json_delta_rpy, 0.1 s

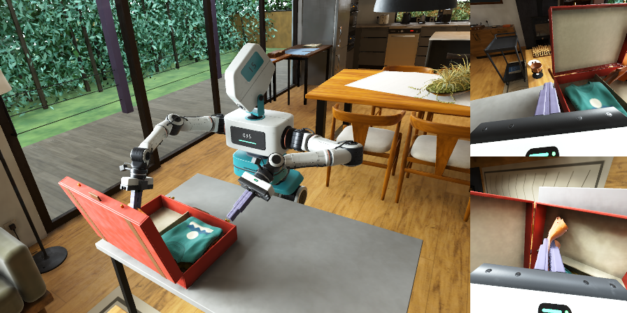R 737 -176 896, 43 10 -90, -90 1 -43, 4. L 629 252 996, 87 -19 -46, -16 -98 10, 0. Base. Camera 1317 820 1672, -71 -55 -45, -58 81 -7

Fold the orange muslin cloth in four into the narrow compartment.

{"right": {"position": {"x": -4.2, "y": -0.5, "z": -4.6}}, "left": {"grip": 0.02}}
